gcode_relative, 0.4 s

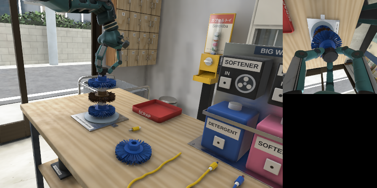R 599 170 221, -22 10 -97, -86 44 25, 39, tips 0 -26 152, 24 14 152, -27 15 152. Base. Camera 182 -497 366, 66 69 -30, 73 -68 7

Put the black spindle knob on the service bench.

G91 G1 X-0.2 Y1.2 Z3.3 A0.0 B-0.5 C29.4 S24.4
M100 (index) 0.8 0.9 -0.1
